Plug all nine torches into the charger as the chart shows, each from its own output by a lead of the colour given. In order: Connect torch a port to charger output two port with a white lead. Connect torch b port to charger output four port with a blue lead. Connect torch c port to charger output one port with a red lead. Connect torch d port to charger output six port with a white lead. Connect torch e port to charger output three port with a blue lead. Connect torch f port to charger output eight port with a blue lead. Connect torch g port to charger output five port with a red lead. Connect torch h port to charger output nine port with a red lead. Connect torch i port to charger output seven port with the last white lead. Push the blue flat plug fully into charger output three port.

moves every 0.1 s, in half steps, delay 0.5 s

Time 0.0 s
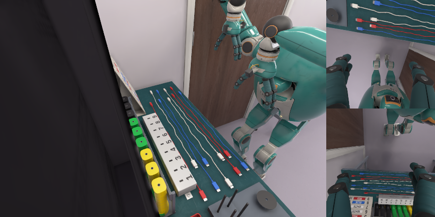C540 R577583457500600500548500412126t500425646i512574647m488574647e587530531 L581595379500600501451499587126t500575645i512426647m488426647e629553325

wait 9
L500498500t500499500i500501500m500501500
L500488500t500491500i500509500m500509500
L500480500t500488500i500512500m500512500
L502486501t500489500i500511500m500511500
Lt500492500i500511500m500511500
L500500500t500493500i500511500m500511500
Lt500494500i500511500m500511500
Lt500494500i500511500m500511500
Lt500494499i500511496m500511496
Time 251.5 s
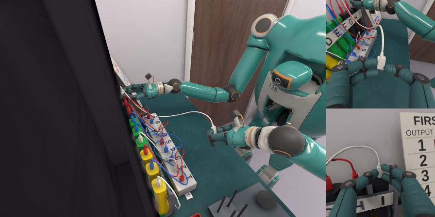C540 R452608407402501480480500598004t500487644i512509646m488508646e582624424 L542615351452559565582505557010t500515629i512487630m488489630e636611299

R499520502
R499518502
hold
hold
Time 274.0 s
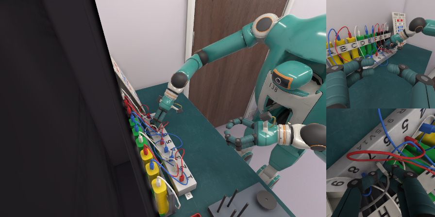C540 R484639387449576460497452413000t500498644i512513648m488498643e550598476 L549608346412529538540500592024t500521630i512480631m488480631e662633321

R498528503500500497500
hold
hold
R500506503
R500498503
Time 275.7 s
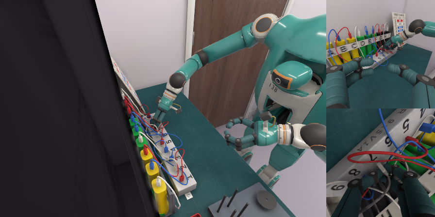C540 R484640388451576457496448415000t500497644i512514648m488500643e551598477 L549608346412529538540500592037t500527630i512474631m488474631e662633321

R522488514t500492502m500498500
R536472528495502496500i500499500m500495499
R546454539489504491500t500500501i500499500m500497500
R554444548482508484500t500509497i500494498m500493498
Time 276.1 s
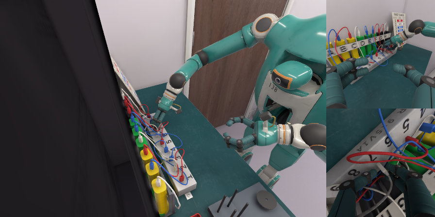C540 R484640387450575457496448415026t500480644i512522646m488524647e551599476 L549608346412529538540500592049t500534631i512468632m488468632e662633321

R560440557475512477500t500515495i500490497m500489497
R558442559465516473500t500507497i500496498m500496498
R554444558461518469500t500493501i500509501m500508501
R546452551460518466500t500482503i500517502m500516502
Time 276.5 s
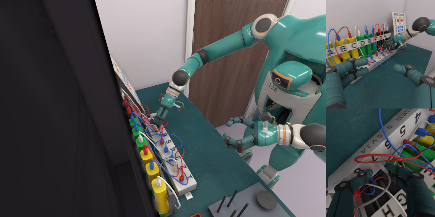C540 R489636391451575455494446416033t500473646i512522647m488524647e553597485 L549608346412529538540500592049t500534631i512468632m488468632e662633321

R535460546459518468500i500516502m500515502
R521472534459518468500e556514542
R511480529458518467500e551528522
R506486525458518467500
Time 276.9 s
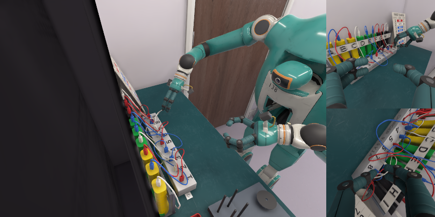C540 R502622403459572444475432431015t500484642i512515644m488516645e563592503 L549608346412529538540500592049t500534631i512468632m488468632e662633321

R504488524459520465500t500499500
R504488524459520465500
R504488524459520468500
R506488525459520468500
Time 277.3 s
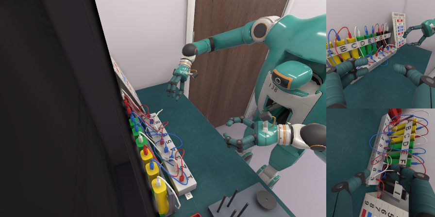C540 R509614412466561428449424460048t500467645i512532646m488532647e575594512 L549608346412529538540500592049t500534631i512468632m488468632e662633321

R507486523459518468500
R506488522462518470500
R504490518467516474500
R503494512475510480500
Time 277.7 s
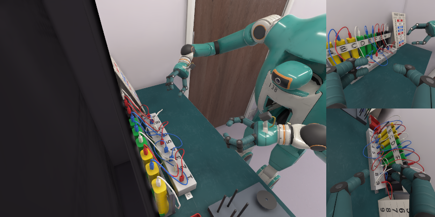C540 R510610417467544416427432493049t500466645i512533647m488533647e586602514 L549608346412529538540500592049t500534631i512468632m488468632e662633321

R501496508484508488500
R500498503492504494500
hold
hold
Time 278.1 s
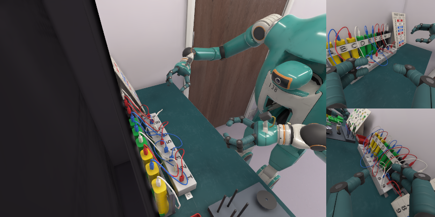C540 R512607423462524411414456525049t500466645i512533647m488533647e596609513 L549608346412529538540500592049t500534631i512468632m488468632e662633321

hold
hold
R502502491506498505500t500508500i500492500m500491500 L501500496
R502504478513496510500t500503500i500498500m500497500 L503500490
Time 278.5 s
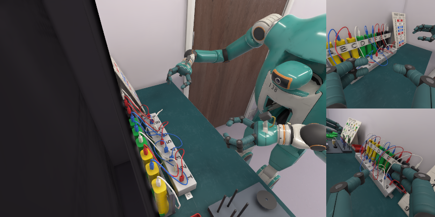C540 R512606424460519410412464531049t500466645i512533647m488533647e598611512 L549608346412529538540500592049t500534631i512468632m488468632e662633321

R502508461520492516500t500513497i500490498m500489497 L505500484
R504512447528488522500t500505500i500495500m500494500 L509500479
R504514437536486528500 L513500474
R503514431539484531500t500501501i500497501 L513500470
R506514428542484531500t500511497i500492498m500492498 L512500469
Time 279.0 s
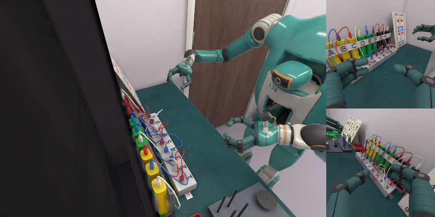C540 R512607422461522410413459528041t500470645i512529647m488528647e597610512 L550608345412529538540500592049t500534631i512468632m488468632e662632320

R506516428542484531500t500501500i500498500m500499500 L511502470
R506516428541484532500m500501500 L511500473
R504516430541484532500 L510500477
R506514428541484532500t500498501 L506500482
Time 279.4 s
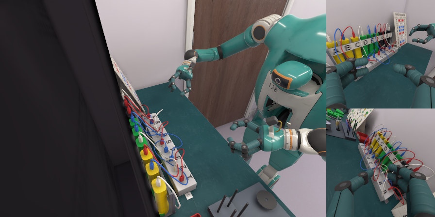C540 R513610408465537414422438505030t500476645i512524646m488522647e584605511 L552608340412529538540500592049t500534631i512468632m488468632e665631316

R506514428541484529500 L504502488
R506516428541484529500
R505516425541484532500 L501500498
R505516425541484532500
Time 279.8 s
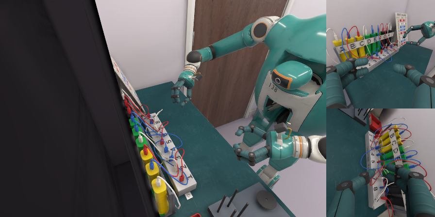C540 R514614392464555424440425474026t500478645i512521646m488521646e567601500 L554608334412529538540500592049t500534631i512468632m488468632e668630313

R506516428542484531500
R506518428541484529500
R503520428536486528500
R493528434531488525500
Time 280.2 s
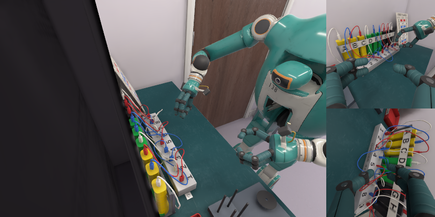C540 R515618376458567439463426444027t500477645i512522646m488522646e553600482 L555608332412529538540500592049t500534631i512468632m488468632e669630312

R483536441524490519500
R471544452514494511500
R467548464506498505500
R471538475
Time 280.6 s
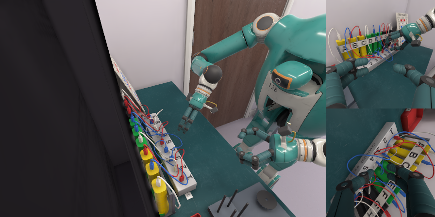C540 R515622360448573455486441420027t500477645i512522646m488522646e545597459 L555608332412529538540500592049t500534631i512468632m488468632e669630312

R478524486
R491512493
R498506499
hold
